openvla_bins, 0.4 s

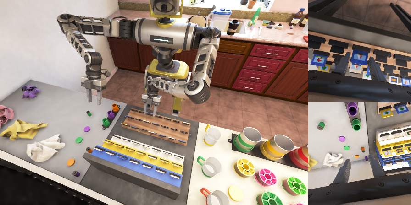R -303 -6 709, -13 92 36, 95 22 -23, 46. L -26 66 863, -12 91 39, 95 23 -23, 46. Base. Camera 714, -3 -65 -76

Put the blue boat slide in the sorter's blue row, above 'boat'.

128 128 128 128 128 128 107 128 128 128 128 128 128 82 128 128 128
